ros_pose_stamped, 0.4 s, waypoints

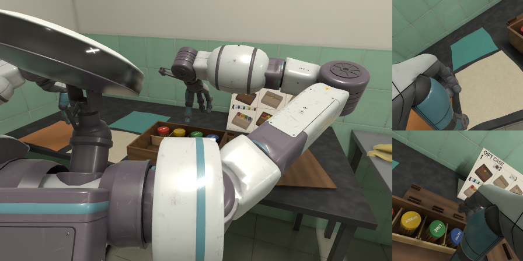R 686 -217 973, 1 -1 -100, 86 -52 1, 119, tips 21 -14 152, 29 126 155, 6 130 155. L 680 276 958, 0 0 -100, -98 20 0, 48, tips 21 -24 153, 30 -92 154, 6 -92 154. Base. Camera -221 -188 1334, 90 -3 -43, -2 -100 3
right_pose: {position: {x: 0.6859, y: -0.2166, z: 0.9735}, orientation: {x: 0.871, y: 0.492, z: 0.004, w: 0.006}}
right_gripper: {position: 0.1190}
right_thumb: {thumb_x: 0.0210, thumb_y: -0.0137, thumb_z: 0.1518}
right_index: {index_x: 0.0294, index_y: 0.1257, index_z: 0.1548}
right_middle: {middle_x: 0.0056, middle_y: 0.1301, middle_z: 0.1545}
left_pose: {position: {x: 0.6804, y: 0.2761, z: 0.9585}, orientation: {x: -0.633, y: 0.774, z: 0.000, w: 0.001}}
left_gripper: {position: 0.0476}
left_thumb: {thumb_x: 0.0213, thumb_y: -0.0239, thumb_z: 0.1529}
left_index: {index_x: 0.0296, index_y: -0.0921, index_z: 0.1544}
left_middle: {middle_x: 0.0061, middle_y: -0.0917, middle_z: 0.1544}
base: {forward: 0.0000, left: 0.0000, turn_left: 0.000}

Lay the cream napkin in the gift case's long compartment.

right_pose: {position: {x: 0.6860, y: -0.2157, z: 0.9736}, orientation: {x: 0.871, y: 0.492, z: 0.004, w: 0.007}}
right_thumb: {thumb_x: 0.0210, thumb_y: -0.0134, thumb_z: 0.1519}
right_index: {index_x: 0.0297, index_y: 0.1295, index_z: 0.1534}
right_middle: {middle_x: 0.0057, middle_y: 0.1304, middle_z: 0.1545}
left_pose: {position: {x: 0.6805, y: 0.2772, z: 0.9579}, orientation: {x: -0.633, y: 0.774, z: 0.000, w: 0.001}}
left_gripper: {position: 0.0480}
left_thumb: {thumb_x: 0.0213, thumb_y: -0.0235, thumb_z: 0.1531}
left_index: {index_x: 0.0296, index_y: -0.0922, index_z: 0.1542}
left_middle: {middle_x: 0.0060, middle_y: -0.0920, middle_z: 0.1544}
base: {forward: -0.0036, left: 0.0617, turn_left: -0.080}
